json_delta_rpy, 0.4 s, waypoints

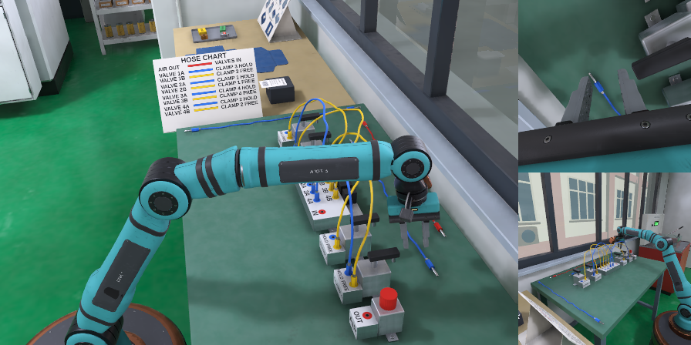R 917 219 150, 16 -5 -99, -97 -20 -15, 34. Base. Camera 939 -778 1001, -31 77 -55, 94 34 -7

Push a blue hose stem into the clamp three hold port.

{"arm": {"position": {"x": 38.1, "y": 86.6, "z": -72.4}, "rotation": {"roll": -22.4, "pitch": 3.1, "yaw": 13.5}}, "base": {"forward": -0.1, "left": 0.2, "turn_left": 0.0}}
